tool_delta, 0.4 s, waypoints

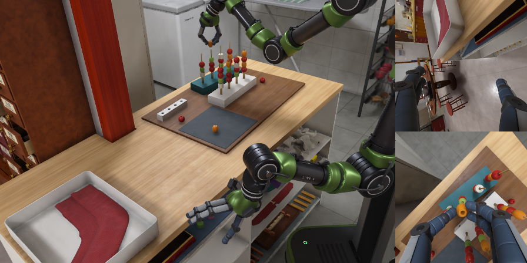R 21 617 1675, -2 98 21, 99 -2 16, 15, tips 0 -16 145, 12 16 146, -12 16 147. L -12 759 659, -78 60 -20, 58 80 15, 126, tips 0 75 145, 12 -74 147, -12 -74 147. Base. Camera 861, -3 56 83, 100 6 0

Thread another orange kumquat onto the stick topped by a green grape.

R497501516500500500486t500505498i500497499m500495498 L500500500500500500500 B500500500
